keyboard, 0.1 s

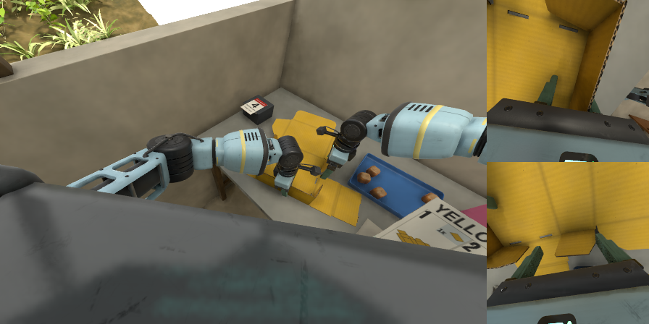R 329 530 344, 1 100 1, 50 -1 87, 101. L 168 572 267, 19 98 -10, -50 1 -87, 40. Base. Camera 588, 0 83 56, 100 0 0

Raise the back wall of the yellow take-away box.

R> a4 r7 s7 x1
